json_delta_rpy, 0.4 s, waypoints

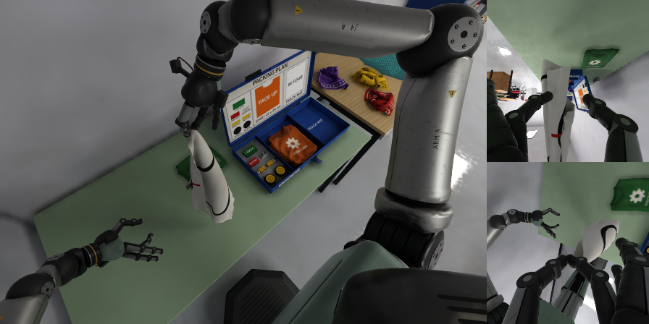R 552 -67 639, 4 45 -89, 27 -87 -42, 0, tips 0 -9 145, 23 78 145, 0 3 148, -23 77 145. L 571 184 290, 9 -79 -61, 99 5 9, 45, tips 0 32 145, 23 -102 129, 0 -31 147, -23 -103 129. Base. Camera 216 70 1053, 38 -36 -85, -66 -75 3

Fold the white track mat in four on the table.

{"right": {"position": {"x": -0.1, "y": 0.0, "z": 0.2}, "thumb": {"thumb_x": 0.0, "thumb_y": 16.0, "thumb_z": -7.9}, "index": {"index_x": 0.0, "index_y": 0.3, "index_z": -0.1}, "middle": {"middle_x": 0.0, "middle_y": -26.6, "middle_z": -16.1}, "ring": {"ring_x": 0.0, "ring_y": 0.1, "ring_z": -0.1}}, "left": {"position": {"x": 0.1, "y": 0.2, "z": -0.1}, "thumb": {"thumb_x": 0.0, "thumb_y": -0.3, "thumb_z": 0.0}, "index": {"index_x": 0.0, "index_y": -0.1, "index_z": 0.6}, "middle": {"middle_x": 0.0, "middle_y": 0.7, "middle_z": 0.0}, "ring": {"ring_x": 0.0, "ring_y": 0.4, "ring_z": 0.3}}}
